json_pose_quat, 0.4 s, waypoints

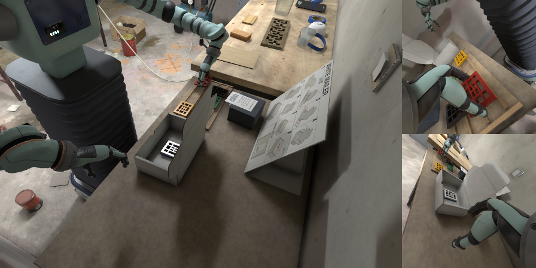R 468 -270 151, 8 12 -99, 56 82 14, 66, tips 13 0 104, 17 79 105, 3 79 105. L 424 343 46, 0 0 -100, -9 100 0, 75, tips 13 5 104, 18 -83 106, 3 -81 105. Base. Camera 810 -451 665, -28 60 -75, 87 49 6
{"right": {"position": [0.468, -0.270, 0.151], "rotation": [0.021, 0.294, 0.953, 0.068], "gripper": 0.066, "thumb": [0.013, 0.000, 0.104], "index": [0.017, 0.079, 0.105], "middle": [0.003, 0.079, 0.105]}, "left": {"position": [0.424, 0.343, 0.046], "rotation": [0.000, 0.044, -0.999, -0.002], "gripper": 0.075, "thumb": [0.013, 0.005, 0.104], "index": [0.018, -0.083, 0.106], "middle": [0.003, -0.081, 0.105]}, "base": [0.000, 0.000, 0.000]}

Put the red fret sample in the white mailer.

{"right": {"position": [0.468, -0.271, 0.151], "index": [0.018, 0.078, 0.106]}, "left": {"position": [0.460, 0.201, 0.088], "rotation": [0.001, 0.043, -0.999, -0.001], "gripper": 0.061, "thumb": [0.013, -0.006, 0.106], "index": [0.018, -0.079, 0.107], "middle": [0.003, -0.078, 0.105]}}
